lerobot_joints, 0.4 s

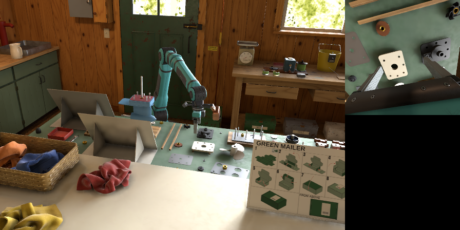R joints -33 16 89 3 78 -57, 674 415 127, -7 2 -100, -100 1 7, 110. Base. Camera 2351 628 967, -89 -20 -41, -22 97 2
{"j1.pos": -33.1, "j2.pos": 15.8, "j3.pos": 88.9, "j4.pos": 3.2, "j5.pos": 77.8, "j6.pos": -56.9, "grip.pos": 100, "forward.pos": 0.0, "left.pos": 0.0, "turn_left.pos": 0.0}

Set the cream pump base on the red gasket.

{"j1.pos": -37.1, "j2.pos": 22.3, "j3.pos": 84.7, "j4.pos": 1.8, "j5.pos": 73.5, "j6.pos": -53.3, "grip.pos": 100, "forward.pos": 0.0, "left.pos": 0.1, "turn_left.pos": 0.0}
